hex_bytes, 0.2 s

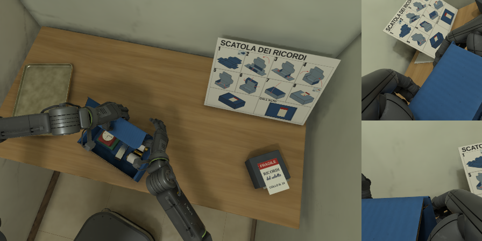R -128 811 251, -63 56 54, 55 -17 82, 73, tips 12 -5 105, 17 80 106, 3 80 105, -11 81 102, -23 80 90. L -213 766 264, 3 100 2, -79 3 -62, 46, tips 14 -10 105, 18 -70 105, 3 -67 105, -10 -64 102, -23 -65 92. Base. Camera 1769, -1 94 33, 100 1 0

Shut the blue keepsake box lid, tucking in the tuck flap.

8008008008008008001CE8008008008008008008008008008008008008008008008008008008008008006FF800800800800800800800800800800800800800800800800800800
